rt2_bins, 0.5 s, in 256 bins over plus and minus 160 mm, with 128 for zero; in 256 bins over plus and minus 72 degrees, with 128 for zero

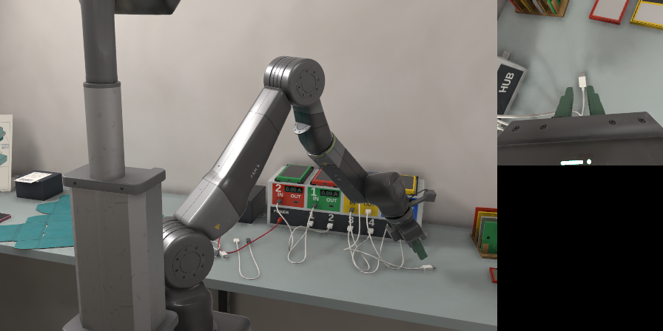R 518 -473 56, 37 -42 -83, -87 -46 -16, 23. Base. Camera -848 -440 641, 92 29 -27, 31 -95 1

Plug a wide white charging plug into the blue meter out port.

0 131 124 118 128 128 128 201 128 128 128
